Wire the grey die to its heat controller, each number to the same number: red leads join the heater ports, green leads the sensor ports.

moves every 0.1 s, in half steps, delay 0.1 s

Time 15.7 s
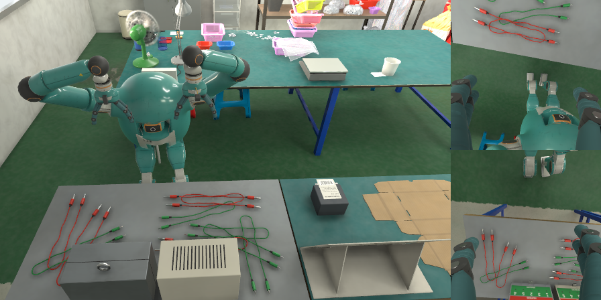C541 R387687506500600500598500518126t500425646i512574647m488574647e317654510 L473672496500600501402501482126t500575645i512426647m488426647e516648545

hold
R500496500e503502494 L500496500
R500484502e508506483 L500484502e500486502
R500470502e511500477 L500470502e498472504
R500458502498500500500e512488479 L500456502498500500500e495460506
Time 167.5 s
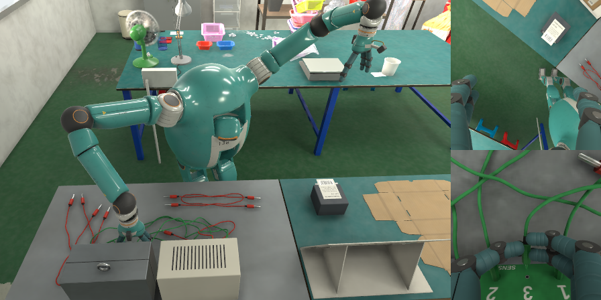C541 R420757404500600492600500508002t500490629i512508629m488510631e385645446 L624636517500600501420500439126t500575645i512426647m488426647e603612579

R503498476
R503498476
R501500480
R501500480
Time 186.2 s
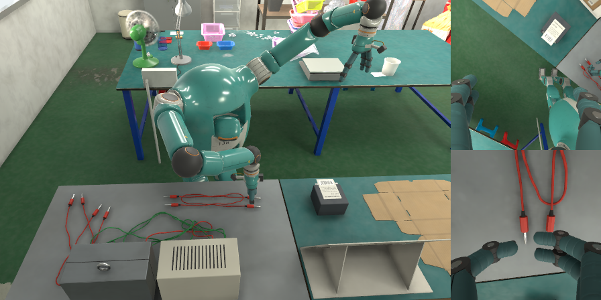C541 R530752459509600499507500600019t500481630i512517631m488518631e472663418 L624636516500600501420500439126t500575645i512426647m488426647e603612579

R488552497
R492540498
R498530498
R500522498
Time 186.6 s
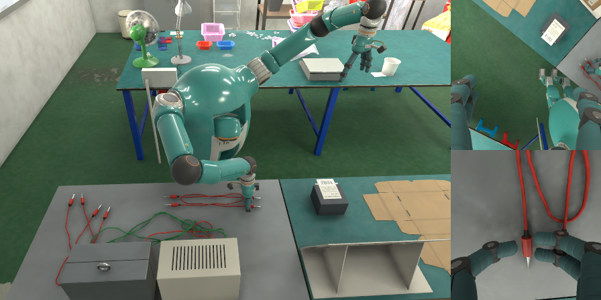C541 R527764459509600499507500600019t500481630i512517631m488518631e471670418 L624636516500600501420500439126t500575645i512426647m488426647e603612579

R500514498
R500506498
hold
hold
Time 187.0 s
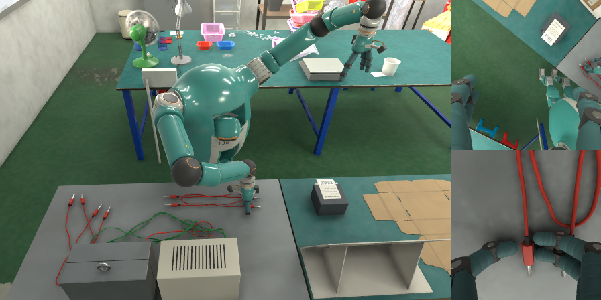C541 R527767459509600499507500600018t500482630i512517630m488517630e471672418 L624636517500600501420500439126t500575645i512426647m488426647e603612579

Rt500504500i500496501m500495500
hold
R500504498500500500500t500504500m500495500
Rt500503500i500496501m500495500
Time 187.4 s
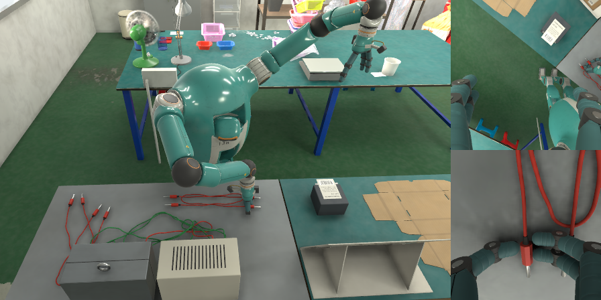C541 R527767459509600499507500600013t500484629i512515629m488515631e471672418 L624636516500600501420500439126t500575645i512426647m488426647e603612579

Rt500498500i500496501m500501500
Ri500496501m500501500
Ri500496501
Ri500496501
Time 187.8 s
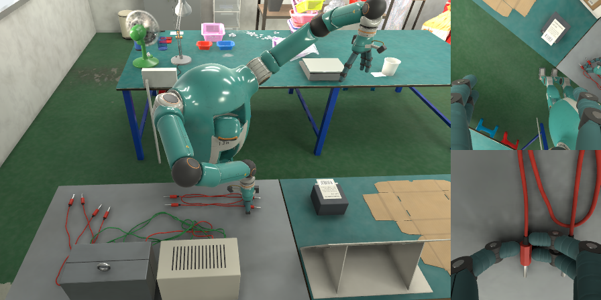C541 R527767459509600500507500600011t500484629i512511630m488514631e471672418 L624636517500600501420500439126t500575645i512426647m488426647e603612579

Rt500505498i500498500m500495498
Rt500516491i500491495m500487493
Rt500523484i500485490m500481488
Rt500524482i500481488m500479487
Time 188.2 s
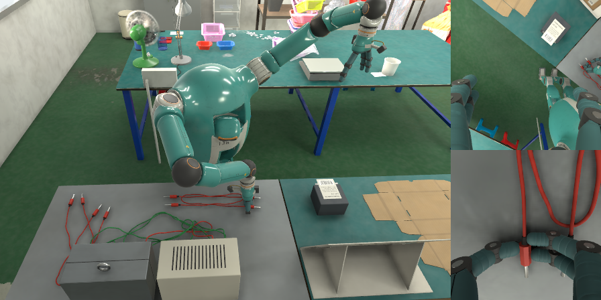C541 R527767459509600500507500600009t500484629i512509629m488513630e471673418 L624636517500600501420500439126t500575645i512426647m488426647e603612579

R498498498m500479487
R498490498
R500476500t500523483
R500458500i500480487m500478486e498464498
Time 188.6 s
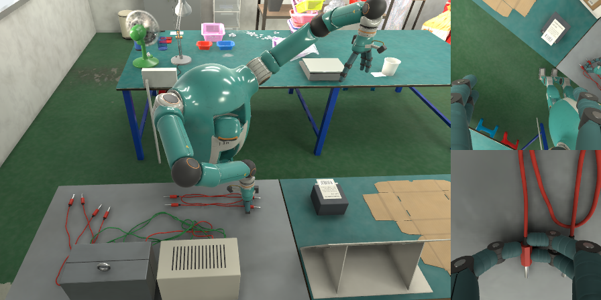C541 R527766458509600499507500600005t500488628i512509629m488512630e471672418 L624636516500600501420500439126t500575645i512426647m488426647e603612579

R500456500
R500466500
R500484502
R502494500
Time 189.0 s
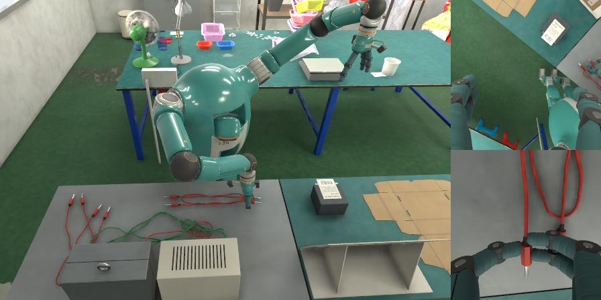C541 R527759458509600499507500600005t500488628i512509629m488512630e470666417 L624636517500600501420500439126t500575645i512426647m488426647e603612579

R500498500
hold
hold
hold
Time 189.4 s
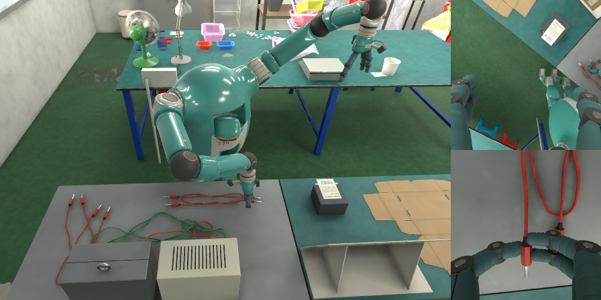C541 R527757458509600499507500600005t500488628i512509629m488512630e470665417 L624636516500600501420500439126t500575645i512426647m488426647e603612579

R500480500
R500458500
R496446494500506500500
R487446481500518500500
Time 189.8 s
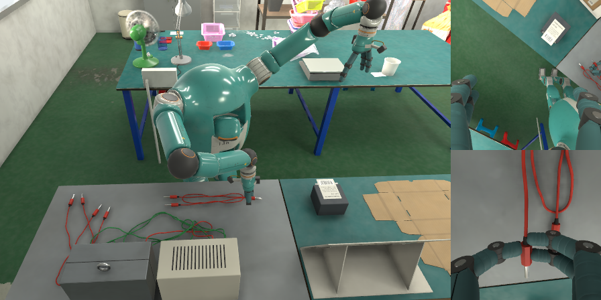C541 R527751458509600499507500600005t500488628i512509629m488512630e469662417 L624636516500600501420500439126t500575645i512426647m488426647e603612579

R472456455500542500500
R458468426502566500500
R446472409502584500500e412474492
R441472399500594500500e410472498
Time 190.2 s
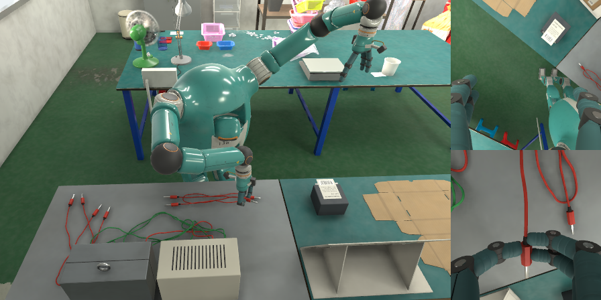C541 R520742446508600496544499590005t500488628i512509629m488512630e458656415 L624636516500600501420500439126t500575645i512426647m488426647e603612579

R441470395500596500500e412476504
R441470397500596500500e420480508
R447478405500588500500e435486509
R454492416500574500500e454494508
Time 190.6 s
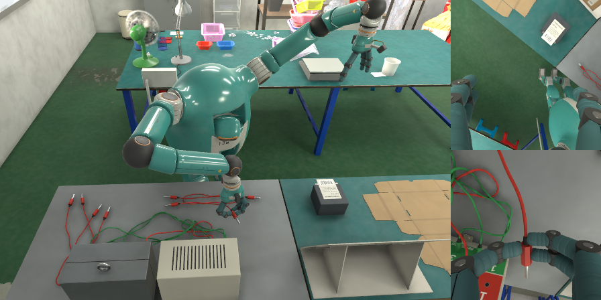C541 R508736426505600492589500546005t500488628i512509629m488512630e438650416 L624636517500600501420500439126t500575645i512426647m488426647e603612579

R471518439500548502500
R488538461500522500500
R497540480498508500500
R500526490498502500500
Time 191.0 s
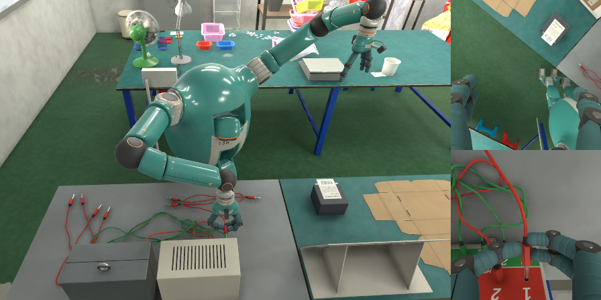C541 R501741412501600491600500508005t500488628i512509629m488512630e432652416 L624636516500600501420500439126t500575645i512426647m488426647e603612579

R500512496
hold
hold
hold
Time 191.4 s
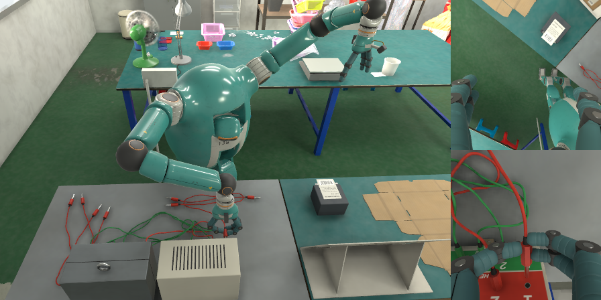C541 R501743411501600491600500508005t500488628i512509629m488512630e433653416 L624636516500600501420500439126t500575645i512426647m488426647e603612579

R502498494
R503498486502500500500
R503498478
R503498476502500500500
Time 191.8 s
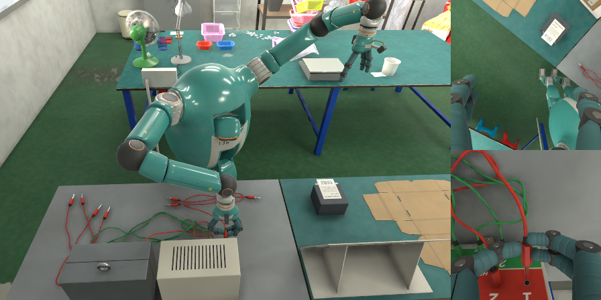C541 R501743409501600491600500508005t500488628i512509629m488512630e433653416 L624636516500600501420500439126t500575645i512426647m488426647e603612579

R503498478
R501500480
R501500480
R501500480
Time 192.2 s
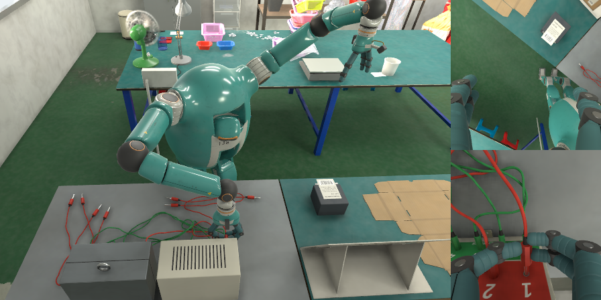C541 R501743404501600492600500508005t500488628i512509629m488512630e434654416 L624636516500600501420500439126t500575645i512426647m488426647e603612579

R501500476
R502500468
R502500468
R502498462
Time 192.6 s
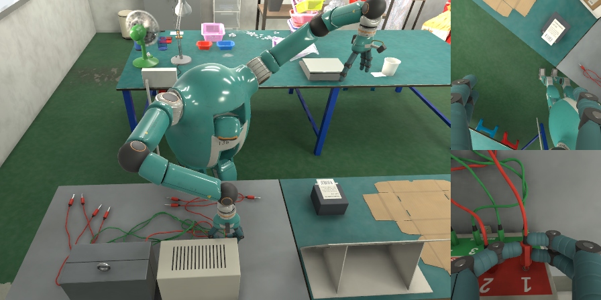C541 R502743402500600493600500508005t500488628i512509629m488512630e434655416 L624636517500600501420500439126t500575645i512426647m488426647e603612579

R502498458
R502500464
R501498470t500524482
R501498474
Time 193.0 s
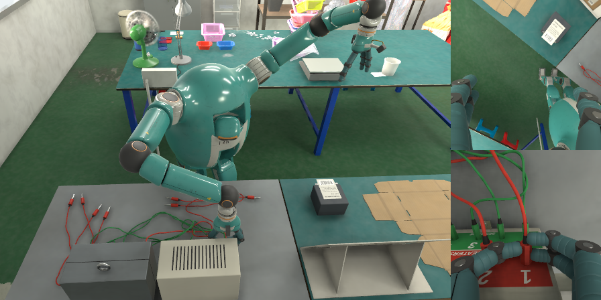C541 R502743399500600493600501508005t500488628i512509630m488512630e435655415 L624636517500600500420500439126t500575645i512426647m488426647e603612579

R501498480
R500498490
R502500496e500492500
R502500502
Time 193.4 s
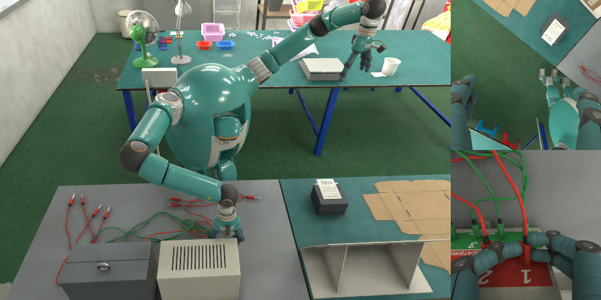C541 R502743399500600492600501509005t500488628i512509630m488512631e435655415 L624636517500600501420500439126t500575645i512426647m488426647e603612579

hold
R502500502
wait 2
Rt500522483i500481488m500479487
Rt500512492i500492494m500489493
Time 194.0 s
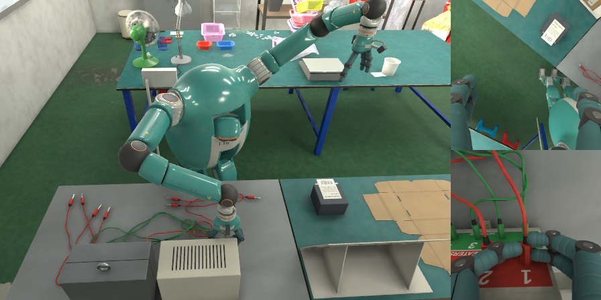C541 R502742399500600492600500508005t500488628i512509630m488512631e435654415 L624636516500600501420500439126t500575645i512426647m488426647e603612579

R502498500t500499499i500504499m500501498
R500494500t500494501i500508501m500505500
R500482500t500493501i500509501m500506499
R500470502t500494501
